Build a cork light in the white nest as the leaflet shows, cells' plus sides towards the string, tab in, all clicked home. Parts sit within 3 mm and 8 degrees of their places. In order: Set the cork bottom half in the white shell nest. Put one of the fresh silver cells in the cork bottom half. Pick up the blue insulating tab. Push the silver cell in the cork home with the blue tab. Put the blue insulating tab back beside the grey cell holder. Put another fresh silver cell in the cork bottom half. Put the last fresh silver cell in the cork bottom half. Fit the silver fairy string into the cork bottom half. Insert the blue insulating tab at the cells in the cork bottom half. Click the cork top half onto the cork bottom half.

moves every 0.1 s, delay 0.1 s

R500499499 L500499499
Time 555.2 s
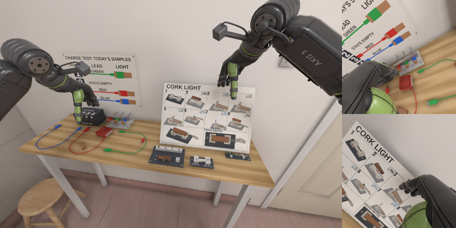C531 R547540359500600501499499600096t515488623i521606624m504606625r487607622l472604602e597533292 L424560356499600500501500400096t515512623i521394624m504394625r487393622l472396602e384556283

B500496498
B501486493
L503498499 B502473486
B503460480
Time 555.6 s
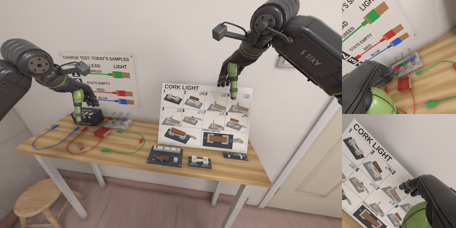C531 R548540359501600501499499600096t515488623i521606624m504606625r487607622l472604602e597533293 L425560356500600500501500400096t515512623i521394624m504394625r487393622l472396602e383556282

B504449475
B504442472
B504439470
B504441470
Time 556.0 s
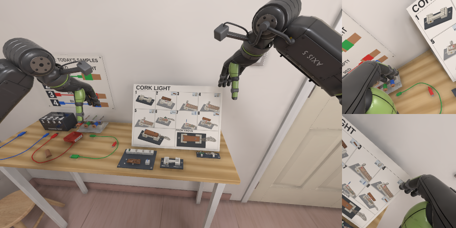C531 R547540359500600500499500600096t515488623i521606624m504606625r487607622l472604602e593533292 L424560356499600500501500400096t515512623i521394624m504394625r487393622l472396602e379555281

B503445472
B503452476
B503462481
B502474487
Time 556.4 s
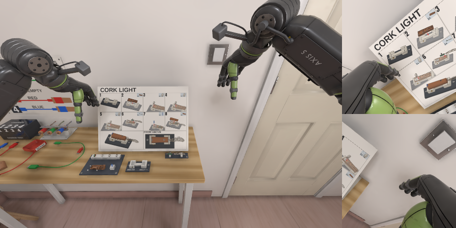C531 R547540358499600501499499600096t515488623i521606624m504606625r487607622l472604602e596533292 L424559356499600500501500400096t515512623i521394624m504394625r487393622l472396602e382556283

B501488494
R495498498
hold
hold
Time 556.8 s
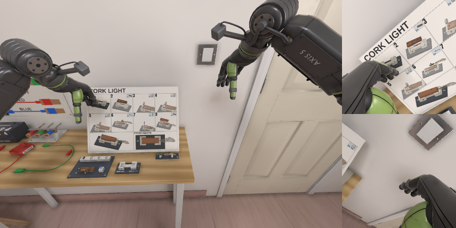C531 R547540358500600501499499600096t515488623i521606624m504606625r487607622l472604602e597533292 L423560356499600500501500400096t515512623i521394624m504394625r487393622l472396602e384556283

hold
hold
hold
hold
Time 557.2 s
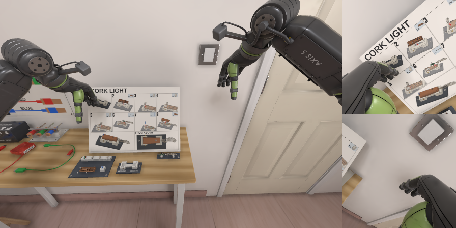C531 R547540359500600501499499600096t515488623i521606624m504606625r487607622l472604602e597533292 L424560356499600500501500400096t515512623i521394624m504394625r487393622l472396602e383556283

hold
hold
Li499500500m500504500
Li498500500m500524497r500516501l500505502
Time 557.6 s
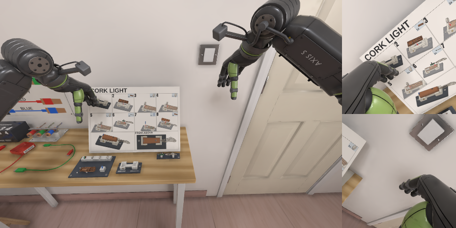C531 R547540359500600501499499600096t515488623i521606624m504606625r487607622l472604602e597533292 L424560356499600500501500400096t515512623i521394624m504394625r487393622l472396602e384556283

Li496500500m501551480r500543492l502529507
Li495500500m502556456r502563465l506558492
Lm502536456r503550448l507559464
Lm501513472r503524456l505535455
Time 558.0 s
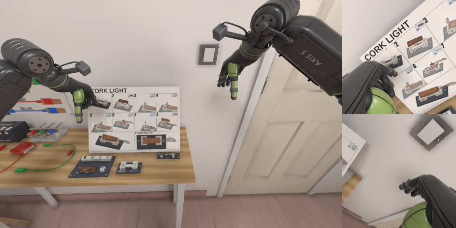C531 R547540359500600501499499600096t515488623i521606624m504606625r487607622l472604602e597533292 L424560356499600500501500400072t515512623i516396624m506455582r490460581l479460585e384556283

Lm501503491r501504478l501509465
Lm500501495
Lt500497501i500503501r500499496l500500494
L500500498t500488501i500512501
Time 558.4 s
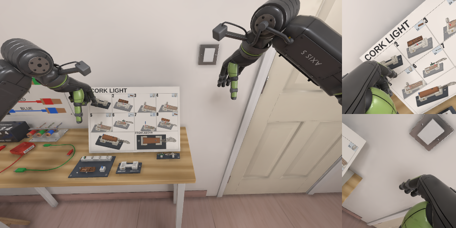C531 R547540359500600501499499600096t515488623i521606624m504606625r487607622l472604602e597533292 L424560356499600500501500400069t515511623i515398625m506456575r490460568l478461560e384556283

L500503496t500489501
L499507493t500488500i500511497r500500499
L498511490501500500500t500491496i500510489
L496518486t500489490i501512482
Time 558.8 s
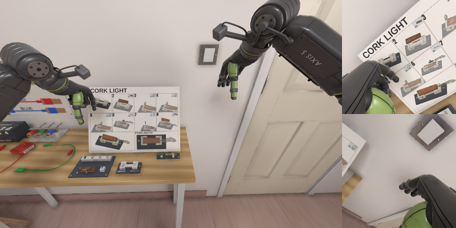C531 R547540359500600501499499600096t515488623i521606624m504606625r487607622l472604602e597533292 L423564353499600501501501400044t515495623i515416619m506456575r490460566l478461560e381558280

L495526481t501488483i501510485
L494532478501501500500t500491486i500503493
L494535476t500496492i500502498
L494537476t499498499i500502499m500500499
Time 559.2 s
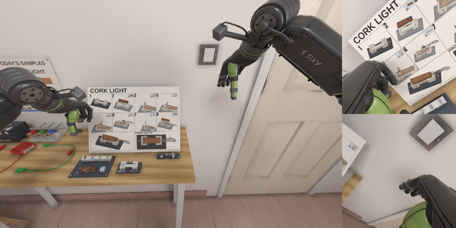C531 R547540359500600501499499600096t515488623i521606624m504606625r487607622l472604602e597533292 L421577345499600502500502400030t516485608i516422608m506456575r490460566l478461560e374564269

L494538477t500494500i501507497m500500497r500500498l501499499
L495539480t500498500i500502500m500500499r499500500l501500500
L496539481t501493498i501506499m500500498r500500498l501500499
L497536485501501500500t500501498i499496501m500500502r500500501l500500501
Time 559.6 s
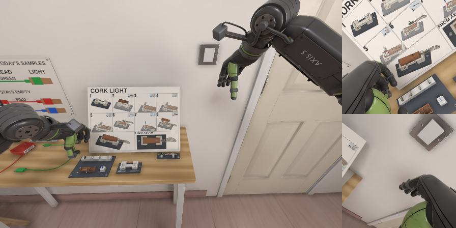C531 R547540359500600501499499600096t515488623i521606624m504606625r487607622l472604602e597533292 L418594337500600502500502400024t516481608i517427607m506456573r490460565l479461559e368566255

L498532489t500502499
L499525493
L500518496
L500511498501500500500
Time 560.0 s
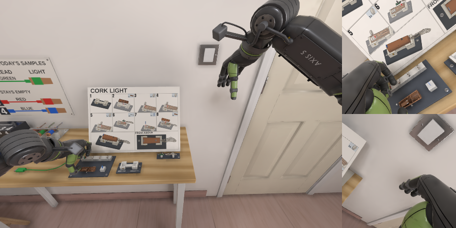C531 R547540359500600501499499600096t515488623i521606624m504606625r487607622l472604602e597533292 L417606334500600503499503400028t516483607i516423607m506456575r490460566l479461560e366567249

L500506498
L500503499
hold
hold
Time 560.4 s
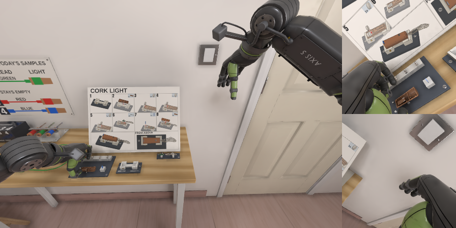C531 R547540359500600501499499600096t515488623i521606624m504606625r487607622l472604602e597533292 L417608334500600504499504400028t516483607i516423607m506456575r490460566l479461560e366567248

L501499499
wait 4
L501498499
L501497498
hold
L501498499
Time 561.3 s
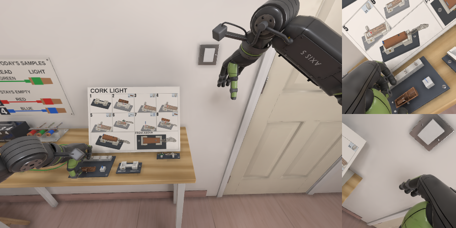C531 R547540359500600501499499600096t515488623i521606624m504606625r487607622l472604602e597533292 L417608333500600504499504400028t516483607i516423607m506456575r490460566l479461560e366567248

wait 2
L499503502t501495500i501509501
L498508505i501510501
L499513505500500499500i501505500
L499514504t500498500i500503500
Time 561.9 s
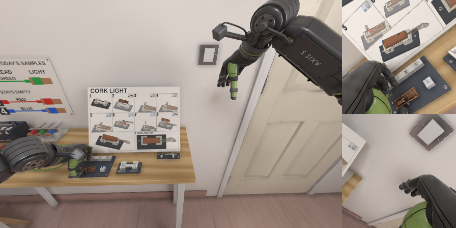C531 R547540359500600501499499600096t515488623i521606624m504606625r487607622l472604602e597533292 L417610335500600504499504400020t517479607i517431608m506456575r490460566l479461560e367568249

L499512502t500499500
L500510500t500499500i500502500
L500508499t500500499i501503499m500500499r500500499l500500499
L500505499t500498499i501504498m500500497r500500497l500500497
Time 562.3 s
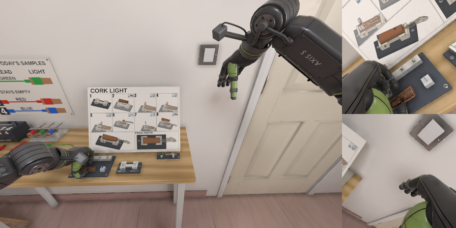C531 R547540359500600501499499600096t515488623i521606624m504606625r487607622l472604602e597533292 L416616336501600503499503400017t517477607i517433608m506456574r490460566l479461560e367569249

Lt500499500i500501500m500500499r500501500l501500500
Lt500497499i500502499m500500499r500500499l500500499
Lt501496500i500504501m500500502r500500502l500500502
Lt501495500l500500501
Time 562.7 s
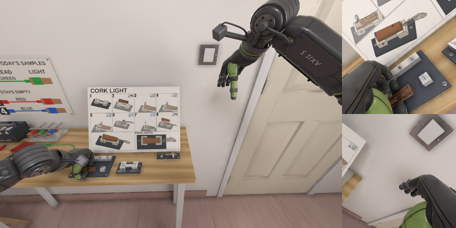C531 R547540359500600501499499600096t515488623i521606624m504606625r487607622l472604602e597533292 L416617336501600504499504400014t517475606i518435607m506456573r490460565l479461558e367569249

Li501504501
Lt500496500i500505500
Lt500497500i501505500
Lt500501500i500501499
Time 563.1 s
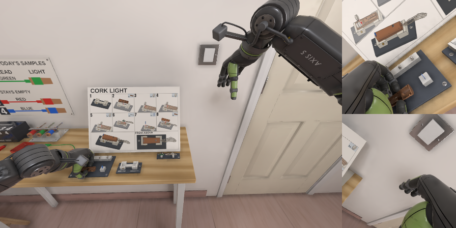C531 R547540359500600501499499600096t515488623i521606624m504606625r487607622l472604602e597533292 L416617336501600504499504400007t517470607i518440609m506456574r490460566l479461560e367569249

Lt500499499i500502498m500500498r500500498l500500499
Li500502498m500500497r500500497l500500497
Lt500497499i500503499l501500497
Lm500500497r500500497
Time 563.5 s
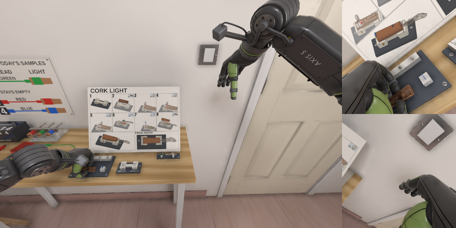C531 R547540359500600501499499600096t515488623i521606624m504606625r487607622l472604602e597533292 L416617336501600504499504400006t517470606i518440608m506456572r490460563l479461557e367569249

Lm500500497r500500497l501499498
Lm500500497l500500498
Li501504498m500500497r500499498l500500498
hold
L501499499
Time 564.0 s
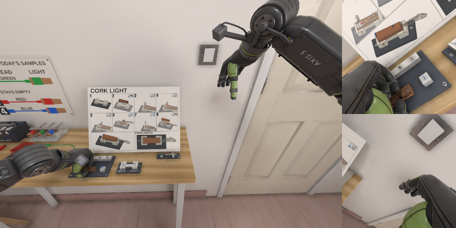C531 R547540359500600501499499600096t515488623i521606624m504606625r487607622l472604602e597533292 L416617336501600504499504400006t518469606i518440608m506456567r490459560l479461555e367569249

L501497499m500500499r499499498l500499499
L501493500
L501490500500501500500
L501491499500507500500
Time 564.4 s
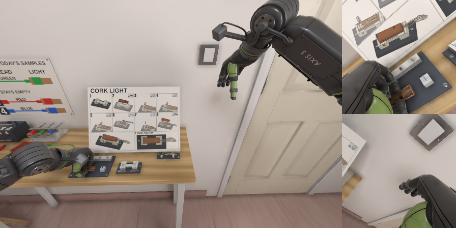C531 R547540359500600501499499600096t515488623i521606624m504606625r487607622l472604602e597533292 L416614336501600503497503400006t518469607i518440608m506456567r490458559l478460554e367569249

L500494499500515501500
L501494499501524501500
L503492500501531500500
L506490500501534500500
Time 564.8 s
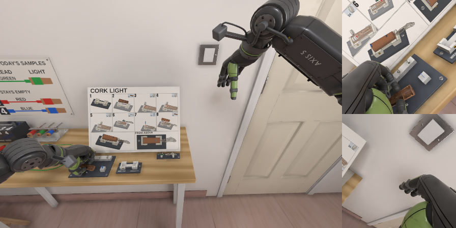C531 R547540359500600501499499600096t515488623i521606624m504606625r487607622l472604602e597533292 L417612336501600503467503406006t518469607i518440608m506456567r490458559l478460554e366567247

L509489500501535501500e502500509
L514489501501536501500e504503516
L518489501501536501500
L522490501501536501500
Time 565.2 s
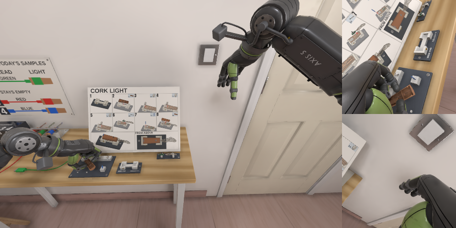C531 R547540359500600501499499600096t515488623i521606624m504606625r487607622l472604602e597533292 L422608336502600504424504435006t518469607i518440608m506456567r490458559l478460554e368568253

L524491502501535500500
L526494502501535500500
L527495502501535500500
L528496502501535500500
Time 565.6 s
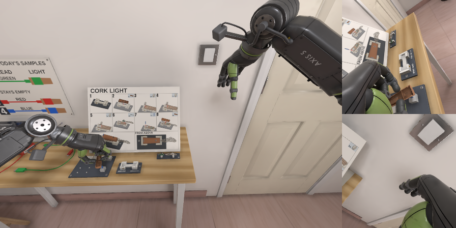C531 R547540359500600501499499600096t515488623i521606624m504606625r487607622l472604602e597533292 L433606337503600503402504481006t518469607i518440608m506456567r490458559l478460554e375574268

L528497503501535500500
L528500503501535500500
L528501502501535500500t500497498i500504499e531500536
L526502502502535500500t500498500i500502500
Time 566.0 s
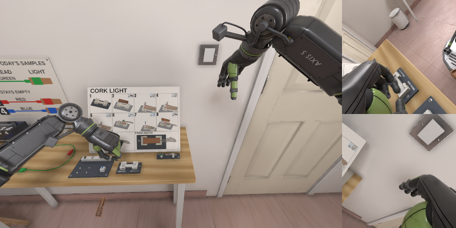C531 R547540359500600501499499600096t515488623i521606624m504606625r487607622l472604602e597533292 L445605338505600502406504533003t518468605i519444606m506456566r490458559l478460554e388576284

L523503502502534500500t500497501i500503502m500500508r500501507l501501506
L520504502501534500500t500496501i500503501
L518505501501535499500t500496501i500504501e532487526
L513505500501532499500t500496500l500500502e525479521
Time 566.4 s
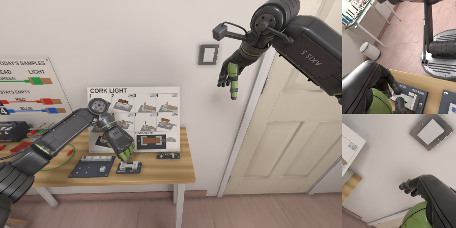C531 R547540358500600501499499600096t515488623i521606624m504606625r487607622l472604602e597533292 L454607339506600500435504576000t518464606i519447608m506457574r490459565l479461559e402573296

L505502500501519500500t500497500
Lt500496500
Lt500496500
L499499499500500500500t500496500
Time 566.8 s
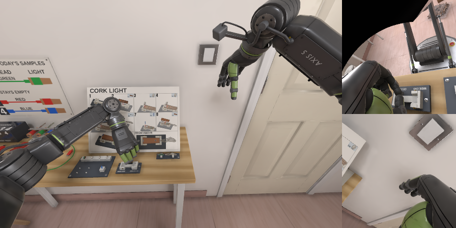C531 R547540358500600501499499600096t515488623i521606624m504606625r487607622l472604602e597533292 L455608339506600500448503586000t518460607i519448608m506456574r490459566l479461560e405570299

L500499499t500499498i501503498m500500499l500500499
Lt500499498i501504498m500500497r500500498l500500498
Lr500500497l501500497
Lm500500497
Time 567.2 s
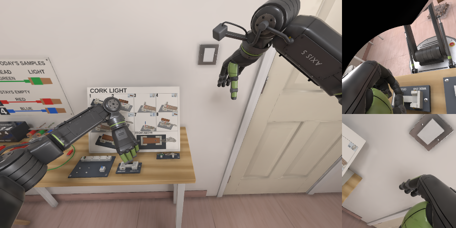C531 R547540358500600501499499600096t515488623i521606624m504606625r487607622l472604602e597533292 L455608339506600500449503586000t517460606i520449608m506456572r490459564l479461557e405570299

Lm500500497r500500497l501500498
L500498499i500502499
L499494499t500503501i499496500m499500500r500500499
L498488498500498500500t500511502i498486500m500500502r500500502l500500502e496490499
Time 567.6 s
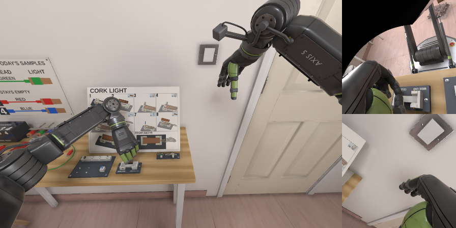C531 R547540358500600501499499600096t515488623i521606624m504606625r487607622l472604602e597533292 L455607339506600500448503586000t517462606i519447608m506456570r490460562l479461556e405570299

L495480496500492500500t499515501i497480500r500499503l500500503e487485494
L489474493500482500500t500515501m500500502r500499503e476486487
L479470487500468500500t500509500i499491500m500500502r500500502l500500502e459491472
L469470482499455500500t500504499m500500503e446491456
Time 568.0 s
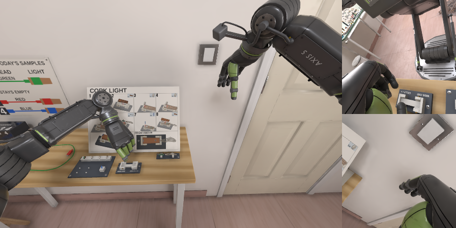C531 R547540358500600501499499600096t515488623i521606624m504606625r487607622l472604602e597533292 L448596336506600502422503562020t517477607i517429608m506456572r490459565l479461559e394564293

L461474477499447500500r500501501e442495441
L456479474498443500500
L454486472498442500500
L453492471498442500500
